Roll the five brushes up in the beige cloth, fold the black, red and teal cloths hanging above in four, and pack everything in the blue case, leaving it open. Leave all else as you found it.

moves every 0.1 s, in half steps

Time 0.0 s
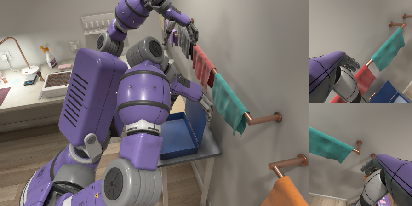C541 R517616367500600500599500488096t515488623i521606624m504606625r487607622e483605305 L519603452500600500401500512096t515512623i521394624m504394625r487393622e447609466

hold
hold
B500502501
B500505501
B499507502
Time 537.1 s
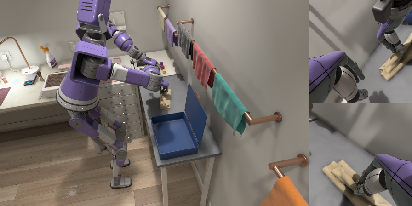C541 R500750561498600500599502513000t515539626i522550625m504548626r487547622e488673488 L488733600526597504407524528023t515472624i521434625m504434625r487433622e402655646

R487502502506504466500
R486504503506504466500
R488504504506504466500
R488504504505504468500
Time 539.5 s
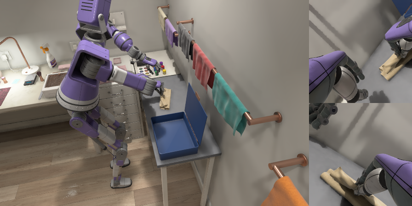C541 R497751562537593506592463508000t515539626i522550625m504547626r487547622e479684493 L488733600526597504407524528023t515472624i521434625m504434625r487433622e402655646

hold
hold
hold
hold
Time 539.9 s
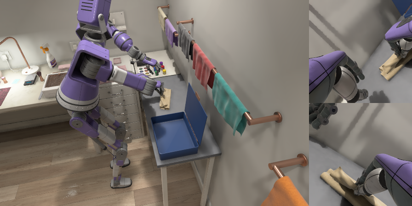C541 R497751562537593506592463508000t515539626i522550625m504547626r487547622e479684493 L488733600526597504407524528023t515472624i521434625m504434625r487433622e402655646

hold
hold
hold
hold
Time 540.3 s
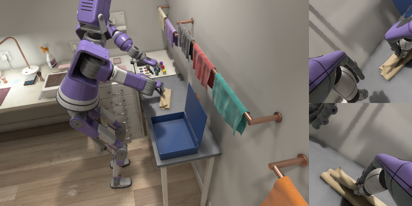C541 R497751562537593506592463508000t515539626i522550625m504547626r487547622e479684493 L488733600526597504407524528023t515472624i521434625m504434625r487433622e402655646

hold
hold
hold
hold
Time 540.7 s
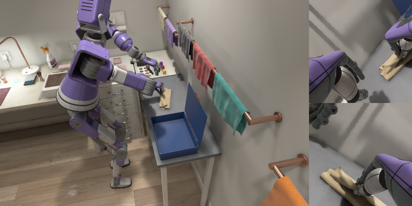C541 R497751562537593506592463508000t515539626i522550625m504547626r487547622e479684493 L488733600526597504407524528023t515472624i521434625m504434625r487433622e402655646

hold
hold
hold
hold
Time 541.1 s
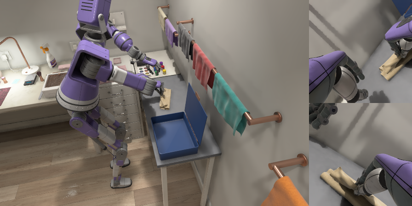C541 R497751562537593506592463508000t515539626i522550625m504547626r487547622e479684493 L488733600526597504407524528023t515472624i521434625m504434625r487433622e402655646

hold
hold
hold
hold
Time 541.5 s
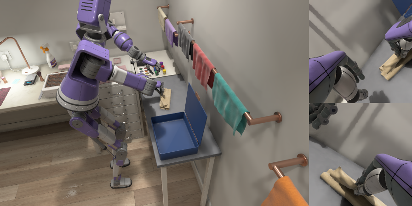C541 R497751562537593506592463508000t515539626i522550625m504547626r487547622e479684493 L488733600526597504407524528023t515472624i521434625m504434625r487433622e402655646

hold
hold
hold
hold
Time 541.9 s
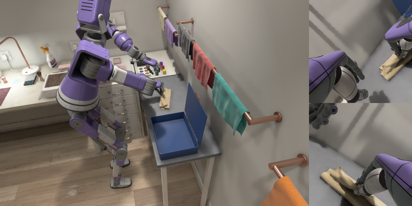C541 R497751562537593506592463508000t515539626i522550625m504547626r487547622e479684493 L488733600526597504407524528023t515472624i521434625m504434625r487433622e402655646

R500502500
R498504499
R494510498502502501500e489514496
R492514499e483522494
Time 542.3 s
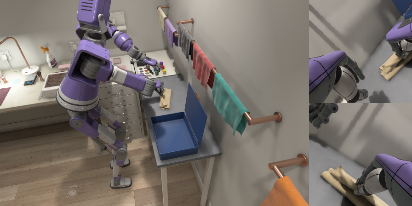C541 R497752562537593506593463507000t515539626i522550625m504547626r487547622e478685493 L488733600526597504407524528023t515472624i521434625m504434625r487433622e402655646

R490518498502504501500e481524493 L500500500
R492516499e482522496
R494516498
R494516498500502500500
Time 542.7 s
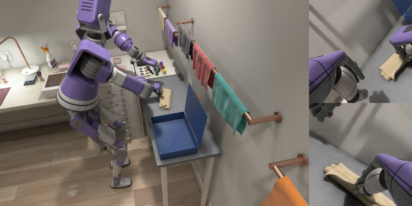C541 R495755562537593506593463505000t515539626i522550625m504547626r487547622e475690492 L488733600526597504407524528023t515472624i521434625m504434625r487433622e402655646

R494514498
R494514500e486514497
R496510501e486516493
R498506499e488514491
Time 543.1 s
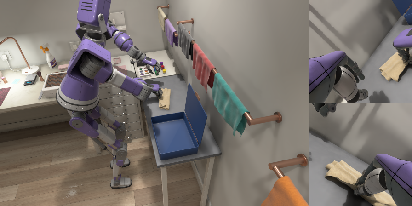C541 R494758562537593506593463504000t515539626i522550625m504547626r487547622e472692492 L488733600526597504407524528023t515472624i521434625m504434625r487433622e402655646

hold
hold
hold
hold
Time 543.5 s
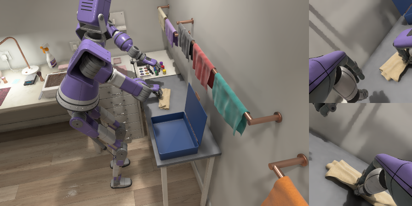C541 R494758562537593506593463505000t515539626i522550625m504547626r487547622e472693491 L488733600526597504407524528023t515472624i521434625m504434625r487433622e402655646

hold
hold
hold
hold
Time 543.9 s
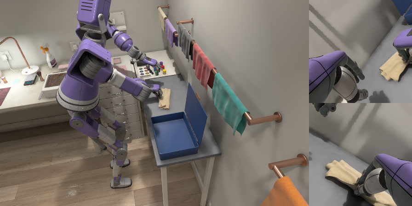C541 R494758562537593506593463504000t515539626i522550625m504547626r487547622e472693491 L488733600526597504407524528023t515472624i521434625m504434625r487433622e402655646

hold
hold
hold
hold
